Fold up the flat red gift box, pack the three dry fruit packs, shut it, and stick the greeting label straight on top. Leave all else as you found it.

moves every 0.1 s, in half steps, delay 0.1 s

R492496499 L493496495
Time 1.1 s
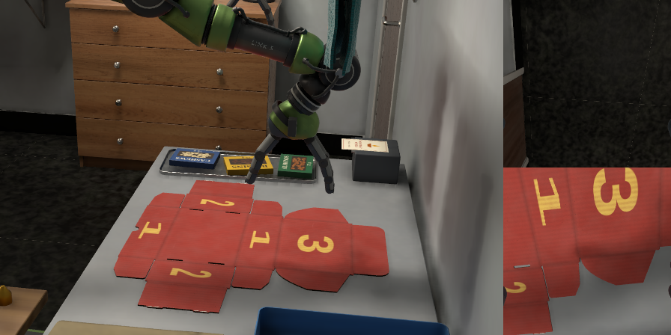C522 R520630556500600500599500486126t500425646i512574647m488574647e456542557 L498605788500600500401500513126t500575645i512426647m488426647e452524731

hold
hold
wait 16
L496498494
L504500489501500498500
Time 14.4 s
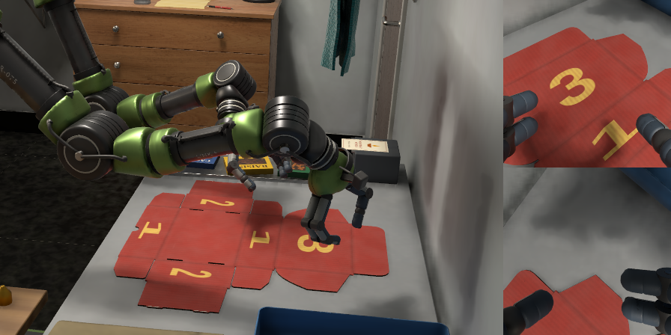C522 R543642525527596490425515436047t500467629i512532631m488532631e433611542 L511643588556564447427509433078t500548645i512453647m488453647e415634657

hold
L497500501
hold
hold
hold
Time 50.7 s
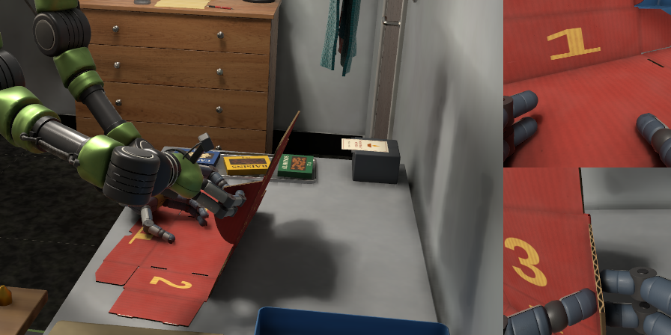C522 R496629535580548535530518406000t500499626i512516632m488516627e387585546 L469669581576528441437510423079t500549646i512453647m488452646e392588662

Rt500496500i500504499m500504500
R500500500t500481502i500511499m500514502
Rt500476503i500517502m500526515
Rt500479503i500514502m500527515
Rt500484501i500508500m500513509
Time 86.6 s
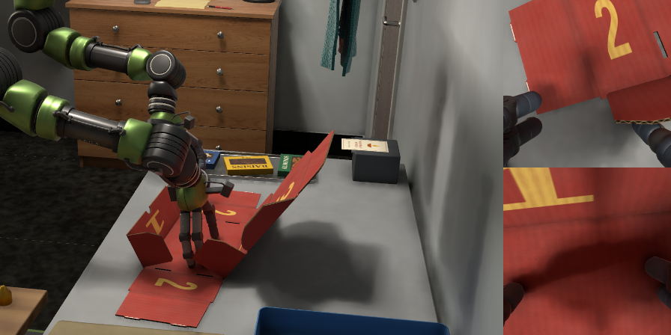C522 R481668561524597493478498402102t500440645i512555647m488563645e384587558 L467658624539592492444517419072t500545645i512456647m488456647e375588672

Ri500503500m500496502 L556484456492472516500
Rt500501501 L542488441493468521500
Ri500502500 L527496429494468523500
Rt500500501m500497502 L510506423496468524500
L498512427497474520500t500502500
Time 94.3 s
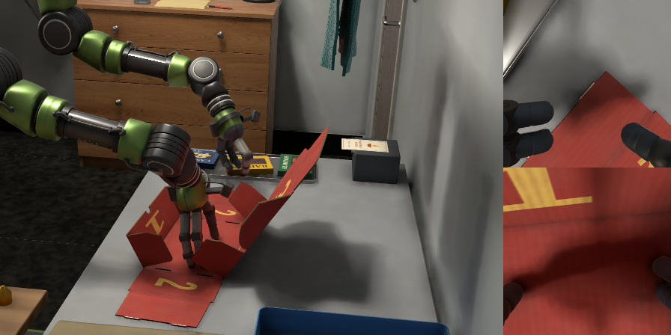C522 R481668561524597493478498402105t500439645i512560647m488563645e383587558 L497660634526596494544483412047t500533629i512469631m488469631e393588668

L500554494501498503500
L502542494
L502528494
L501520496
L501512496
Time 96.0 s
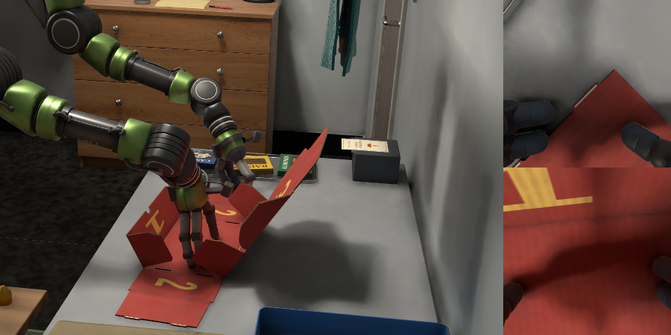C522 R481668561524597493478498402105t500439645i512560647m488563645e383587558 L498671631525597495547484413049t500533629i512469631m488465630e399587666

L496510486m500504502
Lm500506502
Lm500508501
Lm500509501
Lm500510501
Lm500511501
L495508490m500512501
L495506490m500513500
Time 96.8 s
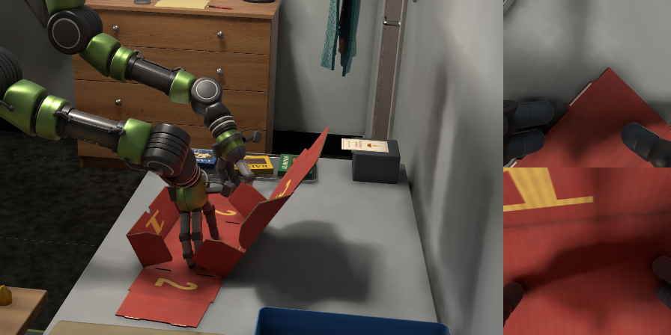C522 R481668561524597493478498402105t500440645i512560647m488563645e384587558 L498671630525597495545484412050t500533629i512469631m488463631e399587666

L496500488m500513500
L496492488m500514499
L496484486m500515498
L495474483m500516496
L495464479m500517495
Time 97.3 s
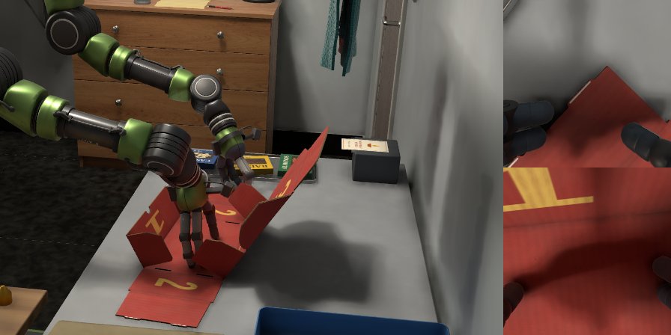C522 R481668561524597493478498402105t500440645i512560647m488563645e383587558 L497669630525597494545483412050t500533629i512469631m488463634e398587666

L493458472496496501500m500518493
L491458465492498497500m500519493
L489460458489502496500m500519492
L486466450485506495500m500520492
L487474447483510494500
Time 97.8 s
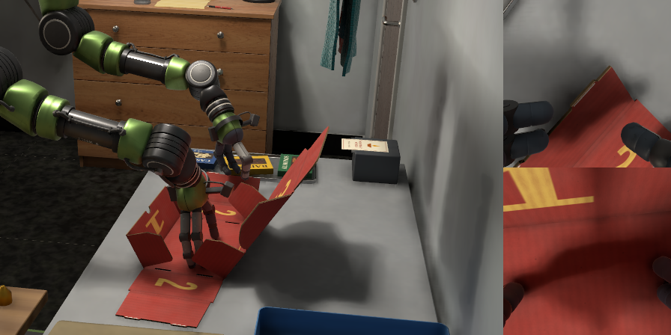C522 R481668561524597493478498402105t500440645i512560647m488563645e384587558 L496659626527596491543480412048t500533629i512469631m488467629e394588667

L488484445479516493500
L490490450475518493500m500507500
L487496457468518495500m500501502
L485500463464516500500m500498503
L487504470466512501500m500495503
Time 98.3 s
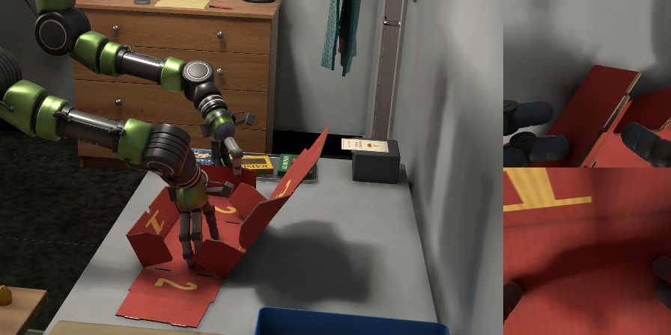C522 R481668561524597493478498402105t500439645i512560647m488562645e383587558 L493655615529591471531462413041t500533629i512469631m488481626e391588667

L491504478474510502500m500494503
L496504486485506501500m500493503
Lm500493503
L502502494497500501500m500494502
Lm500495501
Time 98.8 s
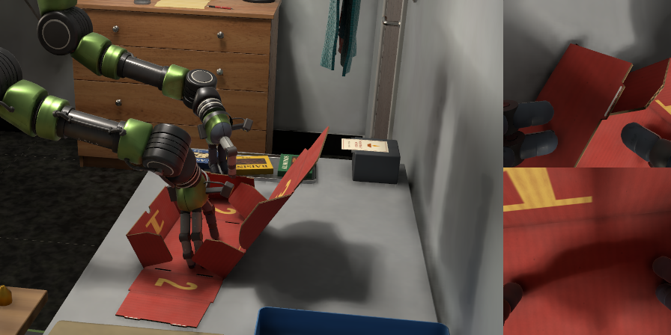C522 R481668561524597493478498402105t500439645i512560647m488562645e383587558 L491655612526586456526450418046t500533629i512469631m488471631e393588667

hold
L503504499m500498500
hold
hold
L502510501504506499500
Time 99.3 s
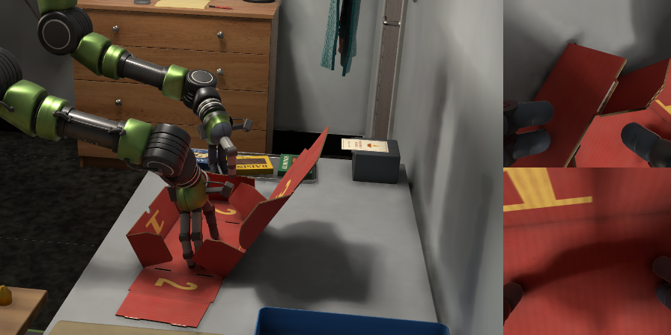C522 R481668561524597493478498402105t500439645i512560647m488563645e383587558 L491655612526586456527450418048t500533629i512469631m488467631e393588668

L501518504510512497500
L500528511517522493500m500501500
L499536515522530491500
L498542512527534490500m500502500
L495544507526536492500
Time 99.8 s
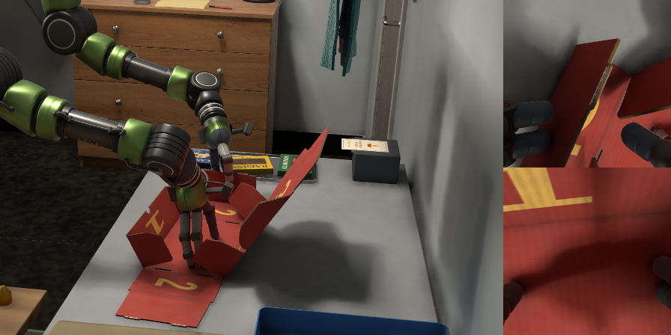C522 R481668561524597493478498402105t500439645i512560647m488563645e383587558 L490660614524589461512458410048t500533629i512469631m488466631e396587667

L494544500528538493500
L493540495525538494500m500502500
L493530491521534495500m500503499
L493514489515526495500
L495486485506516494500
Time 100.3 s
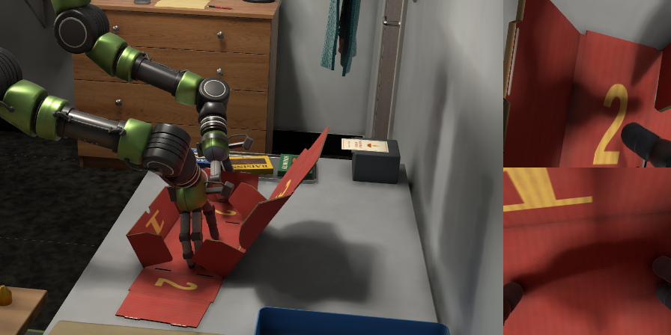C522 R481668561524597493478498402105t500439645i512560647m488563645e383587558 L488668614520594472485475404048t500533629i512468631m488468631e403586665

L495462483498506493500
L497448478494500492500
L495444473491498490500
L497444467491496490500
L494446462489496490500
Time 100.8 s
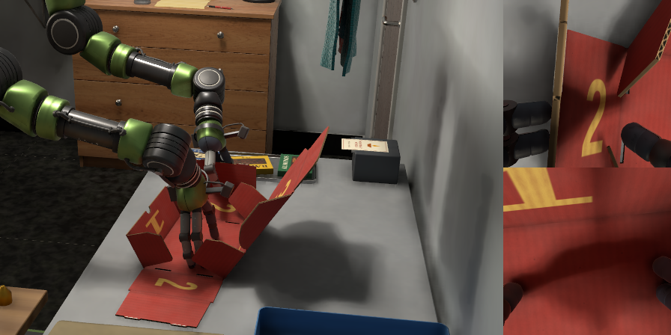C522 R481668561524597493478498402105t500439645i512560647m488563645e383587558 L487659610525592470480475405048t500533629i512468631m488468631e399587665

L494450458491496490500
L493456453491496490500
L493462449488496492500
L491468446486496493500m500503500
L490472444485496495500
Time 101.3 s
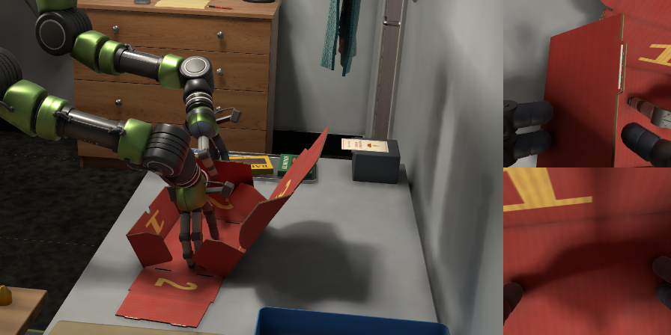C522 R481668561524597493478498402105t500439645i512560647m488563645e383587558 L485649601532587464480469407048t500533629i512468631m488467631e392588666

L491476442482498496500m500504500
L490482439478498501500
L491486442473500505500
L493492449473502510500m500502499
L495496460478502509500
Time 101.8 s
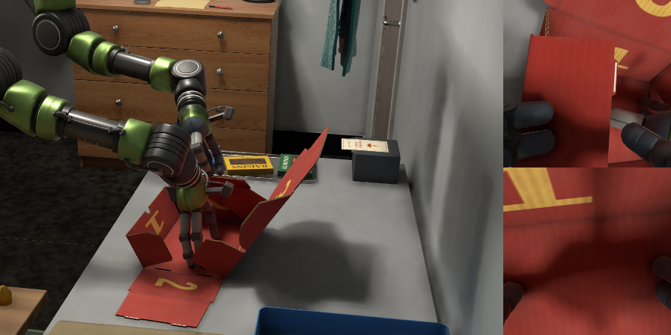C522 R481668561524597493478498402105t500439645i512560647m488563645e383587558 L482643588533581451482455413047t500533629i512468631m488470631e391588666

L498498474485502505500m500500499
Lm500499500
Lm500499501
Lm500499501
Lm500498502
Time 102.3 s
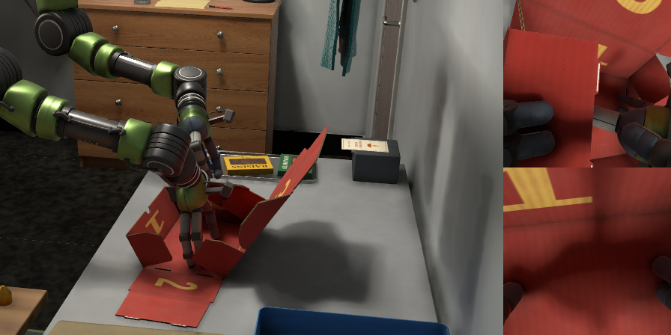C522 R481668561524597493478498402105t500439645i512560647m488563645e383587558 L482642584530577444482447417046t500533629i512468631m488470629e393588665

R494532498t500500501 L503504499
R494524498t500496501i500504500m500501502 L502502507503504497500
R494516498t500490501i500510500m500507502 L498500516505510493500m500498501
R494500498499500502500t500488501i500513500m500511501 L495496532509518486500m500497501
R494484500t500490500m500512500 L491492544512524483500
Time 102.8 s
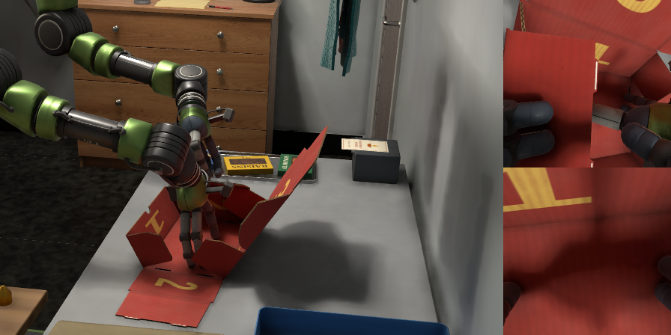C522 R481668561523597492478497403114t500433646i512567647m488563647e383587558 L481642586530578445478449417047t500533629i512468631m488470630e392588665

R492460499501498498500t500491498m500509499 L490488552513524481500
R489436500498498495500i500501500m500502500 L490488558510520484500
R479422499496500492500t500498499 L493492563508512490500
R475414498497500490500t500501500 L498496565
R473410497498500489500 L502498566505500498500
